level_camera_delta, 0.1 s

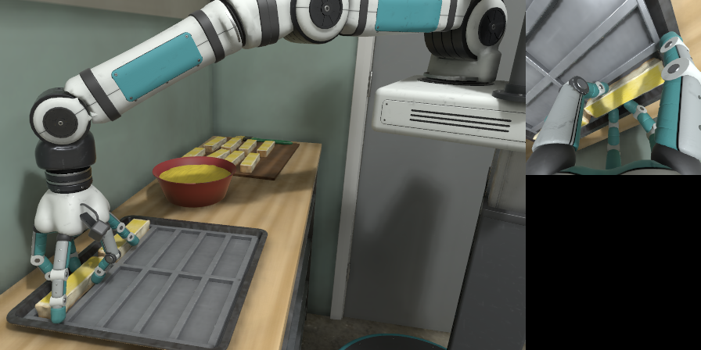R -280 360 517, -3 100 1, -98 -4 19, 34, tips 0 -25 146, 95 -31 142, 15 21 147, -14 21 146, -103 -34 138. Base. Camera 1205, 1 34 94, 100 -2 0

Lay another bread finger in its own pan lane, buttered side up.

R500500500500500500502t500499500i500500500m501500500r499500500l500500500 B500500500
